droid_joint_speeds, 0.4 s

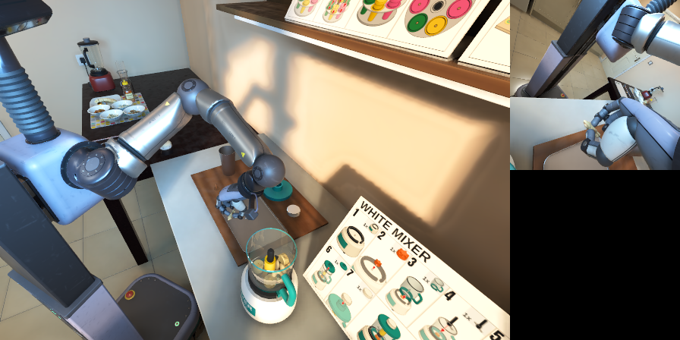R joints 117 14 -87 109 50 -106 150, 182 -420 215, 1 0 -100, -2 100 0, 1, tips 15 28 90, 16 47 92, 6 37 54, -8 35 49. Torso joints 756. Base. Camera -191 -677 726, 70 35 -62, 44 -90 -1

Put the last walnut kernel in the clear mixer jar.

[0.39, 0.67, -0.37, -0.70, -0.03, -0.25, 0.47, 1.00, 0.000, 0.000, 0.000, 0.000, 0.000, 0.000, 0.000, 0.000, 0.000, 0.000, 0.000, 0.000, 0.000, 0.000, 0.000, 0.000]
